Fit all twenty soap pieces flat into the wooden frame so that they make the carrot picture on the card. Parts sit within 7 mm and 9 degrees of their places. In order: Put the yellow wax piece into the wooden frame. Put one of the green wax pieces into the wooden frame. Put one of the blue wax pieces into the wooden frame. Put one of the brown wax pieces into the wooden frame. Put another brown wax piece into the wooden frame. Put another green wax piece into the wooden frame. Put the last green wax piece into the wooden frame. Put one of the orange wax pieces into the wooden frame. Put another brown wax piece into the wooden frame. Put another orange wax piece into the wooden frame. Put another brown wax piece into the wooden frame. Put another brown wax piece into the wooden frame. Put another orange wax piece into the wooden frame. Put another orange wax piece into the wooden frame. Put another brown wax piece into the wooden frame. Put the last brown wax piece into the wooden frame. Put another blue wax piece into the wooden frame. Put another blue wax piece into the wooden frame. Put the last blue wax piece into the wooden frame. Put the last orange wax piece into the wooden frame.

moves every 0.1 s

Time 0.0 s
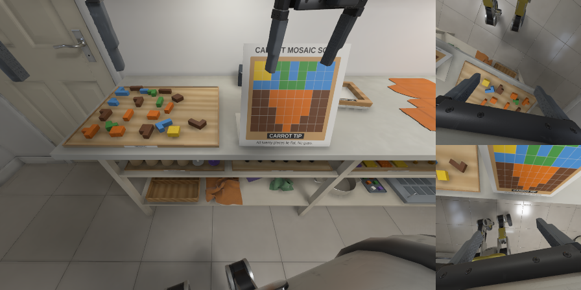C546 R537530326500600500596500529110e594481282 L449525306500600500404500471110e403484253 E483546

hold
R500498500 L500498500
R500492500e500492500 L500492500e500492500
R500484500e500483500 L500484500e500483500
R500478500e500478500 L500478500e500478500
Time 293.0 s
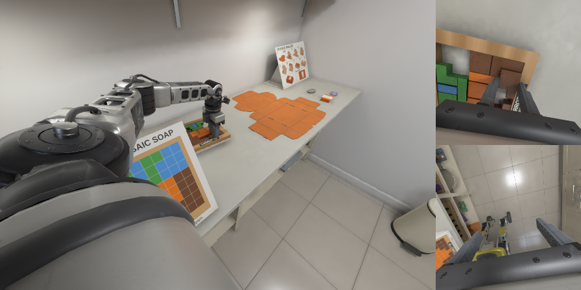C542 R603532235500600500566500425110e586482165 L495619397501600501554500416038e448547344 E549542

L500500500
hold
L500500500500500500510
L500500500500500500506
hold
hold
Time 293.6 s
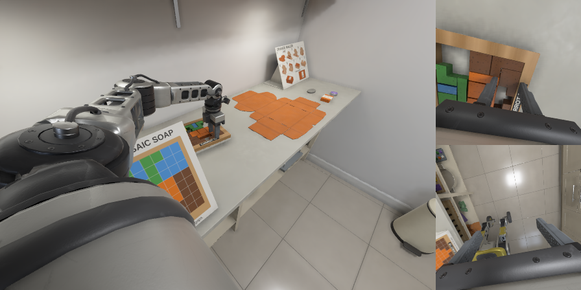C542 R603532235500600500566500425110e586482165 L495619397501600501554500416044e448547344 E549542

hold
hold
L500484500500501500486
L500467500500502500500
L499460500500504500500
L499464499500504500500
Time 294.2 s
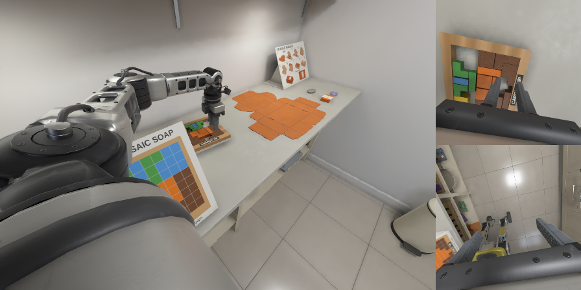C542 R603532235500600500566500425110e586482165 L495605397501600501550501413030e446544344 E549542

L500478500500503500500
hold
hold
hold
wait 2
B498500503
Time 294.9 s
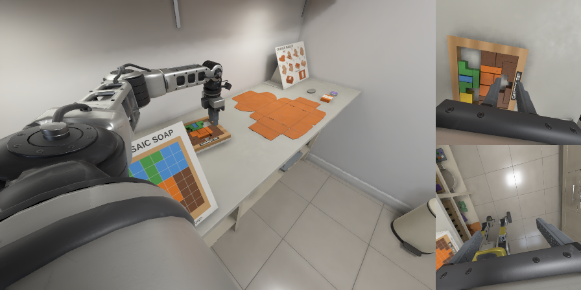C542 R603532235500600500566500425110e586482165 L495602397501600501548500413030e445542344 E549542

B493500510
B487500520
L498499499 B480499531
B474499541
R499500500 L498499499 B468499551
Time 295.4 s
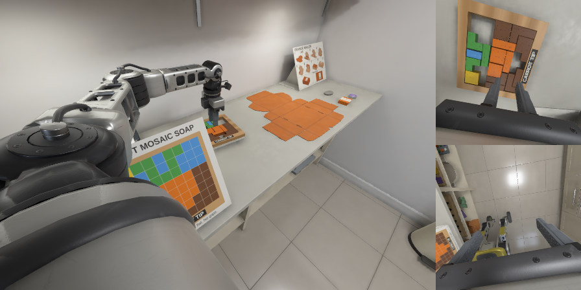C542 R603532235500600500566500425110e586482166 L495602397501600501549500413030e441542342 E549542

L498500500500499500500 B463498559
R499499501 B458497565
B455497570
B452497575
B450497578
